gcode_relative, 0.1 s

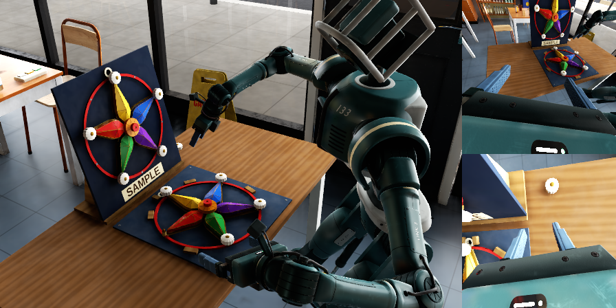R 505 -370 95, 39 -21 -90, -47 -88 0, 53. L 437 421 289, 50 -79 -36, -87 -48 -13, 110. Base. Camera 475 1157 975, -5 -85 -53, -100 7 -1

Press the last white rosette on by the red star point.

T1 G91 G1 X5.7 Y-16.5 Z-1.6 A-0.9 B-2.9 C2.8 S53.2
